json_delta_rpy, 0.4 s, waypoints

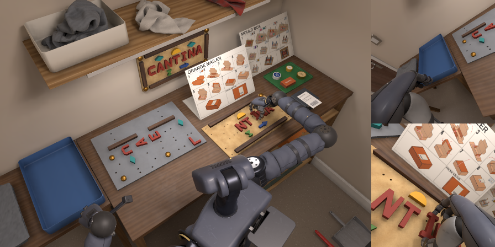R 312 -667 52, 0 0 -100, 98 -20 0, 33, tips 15 13 124, 14 78 125, 7 44 63, -10 42 56, -22 42 51. L 360 300 253, 0 0 -100, -100 0 0, 96, tips 15 12 123, 21 -106 124, 4 -106 125, -13 -107 122, -28 -104 102. Base. Camera -139 368 1246, 45 -46 -76, -74 -67 -3

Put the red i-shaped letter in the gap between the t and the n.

{"right": {"position": {"x": 1.5, "y": -1.1, "z": -14.9}, "grip": 0.19, "thumb": {"thumb_x": 0.9, "thumb_y": 16.7, "thumb_z": -2.0}, "index": {"index_x": 1.9, "index_y": -16.5, "index_z": -2.8}, "middle": {"middle_x": 0.0, "middle_y": 0.0, "middle_z": -0.1}, "ring": {"ring_x": -0.1, "ring_y": 0.2, "ring_z": -0.1}, "little": {"little_x": 0.3, "little_y": 0.0, "little_z": -0.1}}}
